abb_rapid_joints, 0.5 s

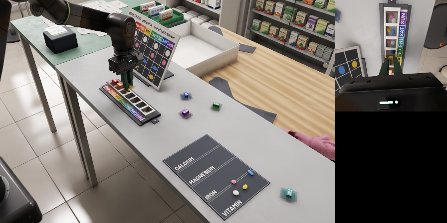R joints -12 48 71 -1 61 102, 637 57 76, 0 -1 -100, -100 -1 0, 12. Torso joints 461. Base. Camera 80 -722 729, 54 55 -64, 71 -70 -1
MoveAbsJ [-12.3,47.7,71.4,-0.5,61.0,101.7], vmax, fine, tool0;
g_MoveTo 11.8;
Set_torso [461.2];
Set_base [0.0,0.0,0.0];

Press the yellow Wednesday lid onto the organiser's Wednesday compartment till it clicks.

MoveAbsJ [-15.0,50.7,70.3,0.0,58.8,111.0], vmax, fine, tool0;
g_MoveTo 0.0;
